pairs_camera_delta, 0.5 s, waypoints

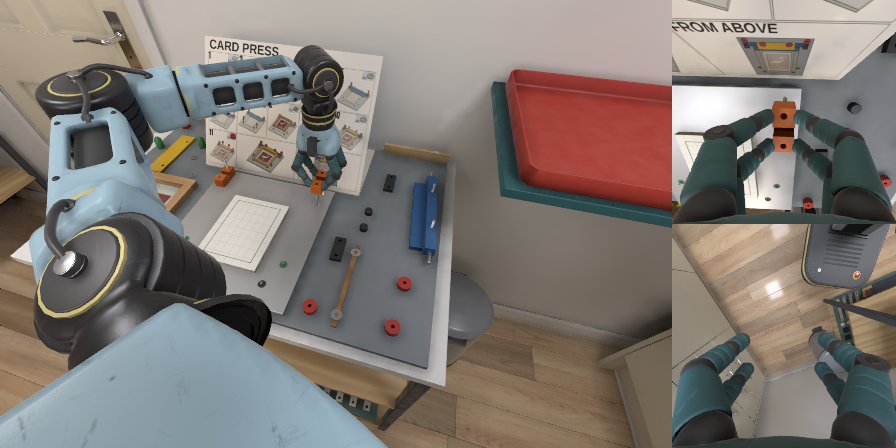R 429 334 212, 0 64 77, -77 -49 41, 70, tips 19 -43 131, 19 43 131, -19 43 131, -19 -43 131. L -35 -101 653, -3 64 77, 96 23 -15, 17, tips 19 16 129, 19 -17 130, -19 -17 130, -19 16 130. Base. Head 47 50. Camera 530, 0 -64 -77

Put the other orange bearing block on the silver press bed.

R: position x=+0 y=+0 z=+0 grip=-1 thumb thumb_x=+0 thumb_y=+0 thumb_z=+0 index index_x=+0 index_y=+0 index_z=+0 middle middle_x=+0 middle_y=+0 middle_z=+0 ring ring_x=+0 ring_y=+0 ring_z=+0 | L: position x=+0 y=+10 z=+11 grip=-15 thumb thumb_x=+0 thumb_y=-32 thumb_z=-18 index index_x=+0 index_y=+48 index_z=-42 middle middle_x=+0 middle_y=+47 middle_z=-40 ring ring_x=+0 ring_y=-46 ring_z=-39 | base forward=+0 left=+0 turn_left=+0.0
